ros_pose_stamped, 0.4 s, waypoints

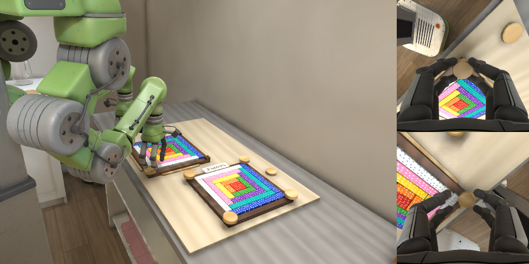R 324 -119 74, -1 1 -100, -92 -38 1, 41, tips 18 -29 146, 18 28 146, -18 29 146, -18 -29 147. L 404 115 74, 0 1 -100, 92 39 1, 19, tips 19 17 145, 18 -18 145, -18 -17 145, -18 17 145. Base. Camera -284 -739 594, 74 53 -42, 60 -80 5
right_pose: {position: {x: 0.3239, y: -0.1186, z: 0.0737}, orientation: {x: 0.832, y: -0.555, z: -0.006, w: 0.000}}
right_gripper: {position: 0.0413}
right_thumb: {thumb_x: 0.0182, thumb_y: -0.0289, thumb_z: 0.1464}
right_index: {index_x: 0.0184, index_y: 0.0283, index_z: 0.1465}
right_middle: {middle_x: -0.0184, middle_y: 0.0287, middle_z: 0.1464}
right_ring: {ring_x: -0.0184, ring_y: -0.0291, ring_z: 0.1466}
left_pose: {position: {x: 0.4043, y: 0.1154, z: 0.0742}, orientation: {x: -0.554, y: -0.833, z: -0.004, w: 0.001}}
left_gripper: {position: 0.0185}
left_thumb: {thumb_x: 0.0189, thumb_y: 0.0167, thumb_z: 0.1453}
left_index: {index_x: 0.0184, index_y: -0.0178, index_z: 0.1452}
left_middle: {middle_x: -0.0184, middle_y: -0.0174, middle_z: 0.1449}
left_ring: {ring_x: -0.0184, ring_y: 0.0169, ring_z: 0.1450}
base: {forward: 0.0000, left: 0.0000, turn_left: 0.000}

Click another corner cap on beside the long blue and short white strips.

right_pose: {position: {x: 0.4205, y: -0.1840, z: 0.0757}, orientation: {x: 0.831, y: -0.556, z: 0.002, w: -0.001}}
right_gripper: {position: 0.0417}
right_thumb: {thumb_x: 0.0189, thumb_y: -0.0295, thumb_z: 0.1459}
right_index: {index_x: 0.0184, index_y: 0.0287, index_z: 0.1461}
right_middle: {middle_x: -0.0184, middle_y: 0.0285, middle_z: 0.1469}
right_ring: {ring_x: -0.0184, ring_y: -0.0295, ring_z: 0.1460}
left_pose: {position: {x: 0.4016, y: 0.1104, z: 0.0592}, orientation: {x: -0.554, y: -0.833, z: 0.001, w: 0.003}}
left_gripper: {position: 0.0039}
left_thumb: {thumb_x: 0.0178, thumb_y: 0.0107, thumb_z: 0.1434}
left_index: {index_x: 0.0224, index_y: -0.0080, index_z: 0.1419}
left_middle: {middle_x: -0.0144, middle_y: -0.0076, middle_z: 0.1416}
left_ring: {ring_x: -0.0144, ring_y: 0.0064, ring_z: 0.1416}
base: {forward: -0.0001, left: -0.0001, turn_left: 0.000}
